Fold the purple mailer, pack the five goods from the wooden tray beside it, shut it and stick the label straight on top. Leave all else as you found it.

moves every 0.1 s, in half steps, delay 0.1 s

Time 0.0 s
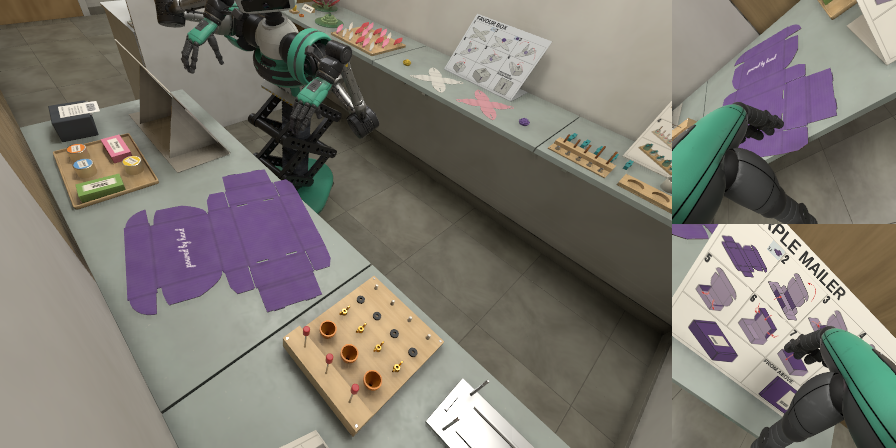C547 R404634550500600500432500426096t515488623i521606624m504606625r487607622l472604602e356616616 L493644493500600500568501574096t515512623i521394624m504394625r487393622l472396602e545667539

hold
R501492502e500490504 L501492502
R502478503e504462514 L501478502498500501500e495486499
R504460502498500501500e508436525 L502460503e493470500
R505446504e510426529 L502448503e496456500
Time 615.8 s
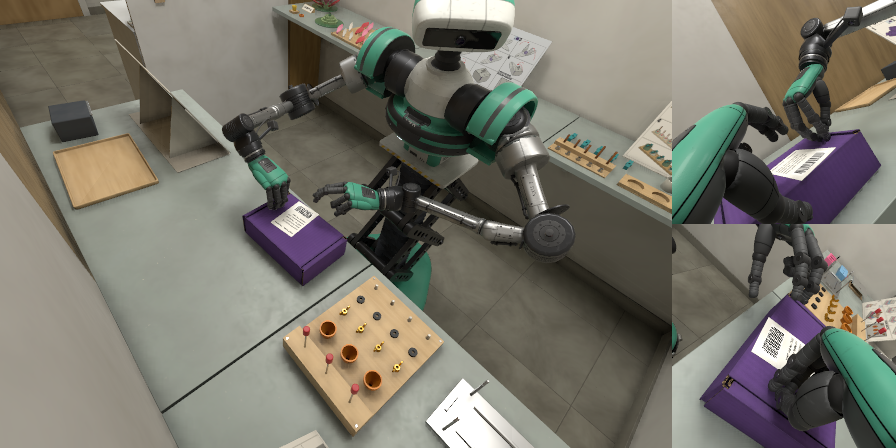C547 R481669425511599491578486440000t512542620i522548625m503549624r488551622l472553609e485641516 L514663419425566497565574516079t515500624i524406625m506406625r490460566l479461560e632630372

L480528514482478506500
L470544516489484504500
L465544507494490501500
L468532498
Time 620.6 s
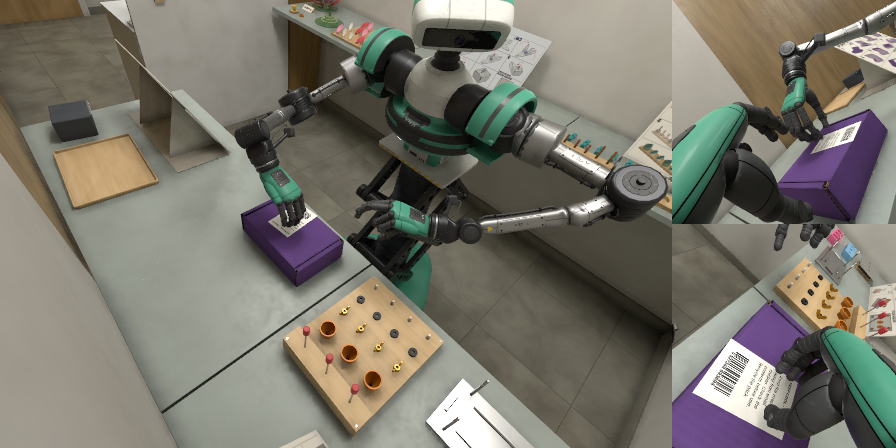C547 R489663409500600500576500435036t515521624i522572625m504572626r487573622l472575609e486636500 L540651392431571513570571486080t515501625i524406625m506406625r490460566l479461560e667603383

hold
L501498502
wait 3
R490512487501502502500
R481524479
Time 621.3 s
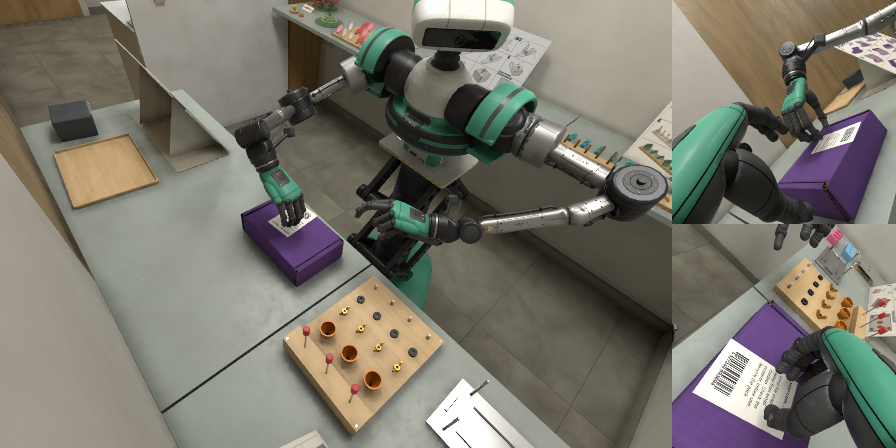C547 R489663409500600500576500435036t515521624i522572625m504572626r487573622l472575609e486636500 L540651392431571513570571486080t515501625i524406625m506406625r490460566l479461560e667603383

R485530483500502500500
R494528494
R500518500
R502510503e497498506
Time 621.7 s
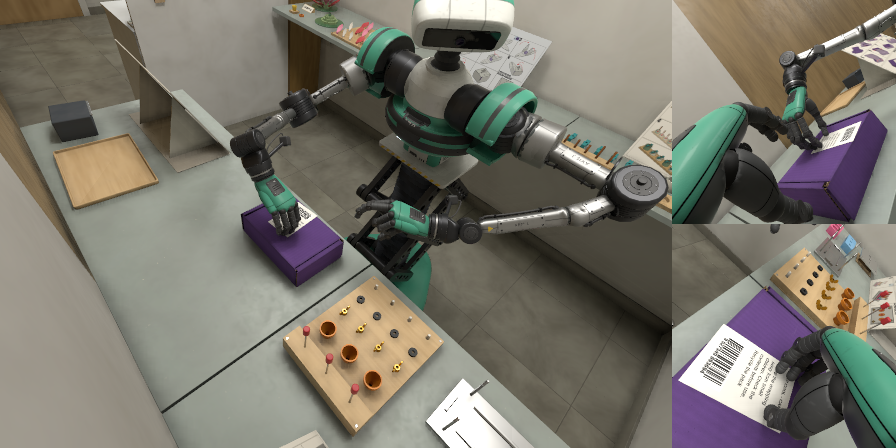C547 R486668405500600500575500434036t515521624i522572625m504572626r487573622l472575609e487636497 L540651392431571513570571486080t515501625i524406625m506406625r490460566l479461560e667603383

R508494509
R516480519m500501500
R526482533
R535496540
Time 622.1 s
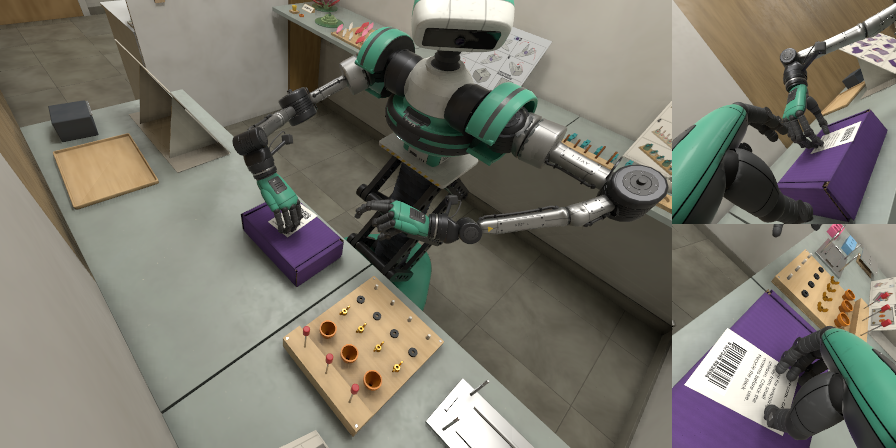C547 R488666408500600500575500434036t515521624i522572625m504573626r487573622l472575609e486637502 L540651392431571514570571486080t515501625i524406625m506406625r490460566l479461560e667603383

R524516530
R509526511
R500520500
R500508500
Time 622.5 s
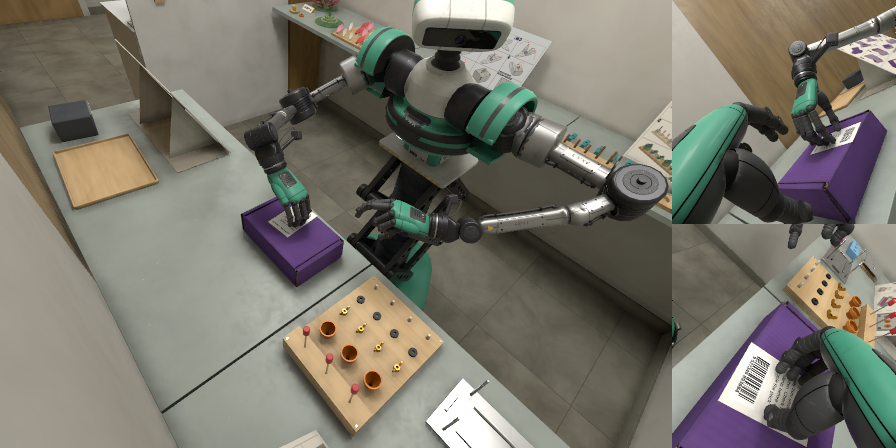C547 R492668413500600500575500434036t515521624i522572625m504573625r487573622l472575609e486639506 L540651393431571513569571486080t515501625i524406625m506406625r490460566l479461560e667603383

R508494509i499500500
R516480519
R527480530
R535496540
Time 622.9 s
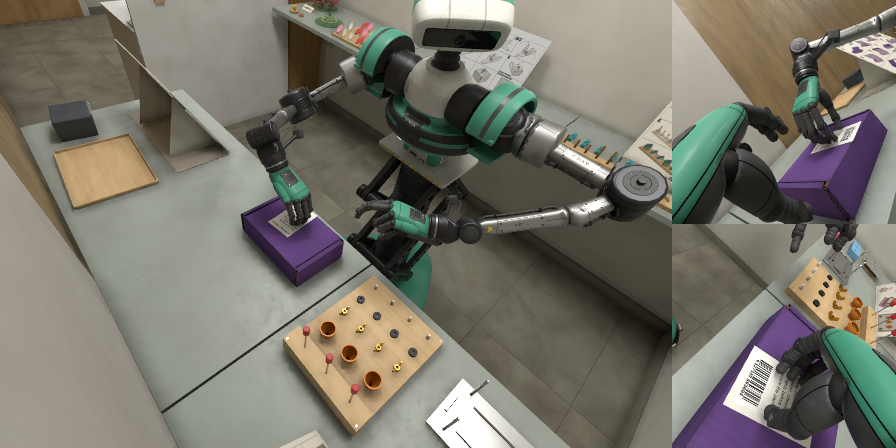C547 R494667415500600500575500434036t515521624i521572625m504573625r487573622l472575609e485640508 L540651392431571514570571486080t515501625i524406625m506406625r490460566l479461560e667603383

R526516529
R509526511
R500520500
hold
